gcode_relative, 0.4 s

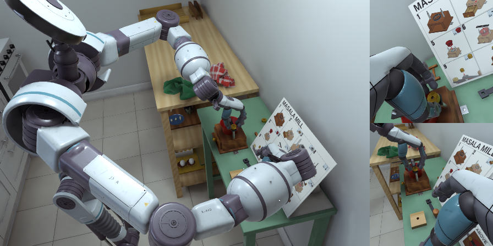R 676 -87 192, -54 19 -82, 34 94 0, 119, tips 21 -14 152, 30 130 154, 6 130 154. L 616 216 156, 0 -2 -100, -93 -38 1, 28, tips 21 -34 153, 33 -82 154, 9 -82 155. Base. Camera 516 -917 1111, -8 77 -63, 99 2 -11

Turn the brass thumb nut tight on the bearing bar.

T2 G91 G1 X-0.7 Y0.4 Z-4.5 A0.2 B-0.6 C36.3 S27.9
